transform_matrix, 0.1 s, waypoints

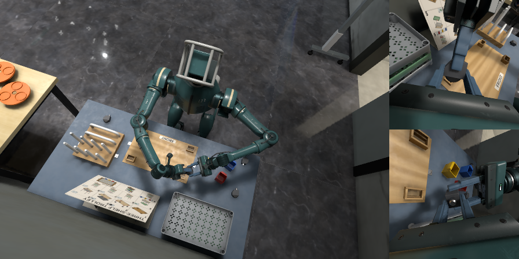R 503 109 815, -38 65 -66, -33 57 75, 27. L 493 126 802, 41 -71 -57, -86 -51 2, 43. Base. Camera 763 111 1949, -42 -3 -91, -30 95 10
right matrix: -0.867 -0.326 -0.377 0.503 -0.498 0.571 0.652 0.109 0.003 0.754 -0.657 0.815; gripper: 0.027
left matrix: 0.308 -0.859 0.409 0.493 -0.486 -0.512 -0.709 0.126 0.818 0.019 -0.575 0.802; gripper: 0.043
base: 0.000 0.000 0.000

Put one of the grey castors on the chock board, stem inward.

right matrix: -0.866 -0.326 -0.378 0.503 -0.499 0.570 0.653 0.109 0.003 0.754 -0.657 0.815; gripper: 0.000
left matrix: 0.310 -0.857 0.411 0.493 -0.486 -0.515 -0.707 0.126 0.817 0.020 -0.576 0.802; gripper: 0.070
